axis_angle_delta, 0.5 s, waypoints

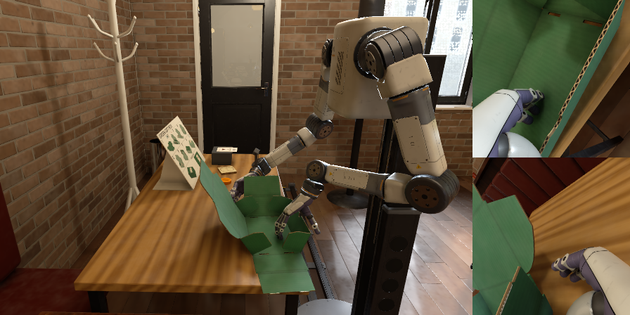R 402 -131 867, -18 97 -18, 97 15 -17, 96, tips 15 -13 121, 21 106 124, 4 106 125, -13 106 121, -28 104 102. L 225 82 829, -19 30 -93, -95 19 26, 96, tips 15 13 123, 22 -125 114, 3 -114 122, -12 -106 122, -29 -104 102. Base. Camera 417 995 1413, 2 -94 -33, -100 -2 0

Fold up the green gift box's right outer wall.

right position: -3.7 -4.3 1.1; rotation: -0.24 -0.71 -0.66 19.5; thumb: 0.1 0.0 0.2; index: -0.1 -0.1 0.0; middle: 0.0 0.0 0.0; ring: 0.0 0.0 0.0; little: 0.0 0.0 0.0
left position: -1.0 0.5 -0.5; rotation: 0.21 0.98 0.07 2.3; gripper: 9.5; thumb: 0.0 -0.1 0.0; index: -0.2 2.2 1.1; middle: 0.1 0.7 0.4; ring: 0.0 0.0 0.0; little: 0.0 0.0 0.0
base: 0.0 0.0 0.0
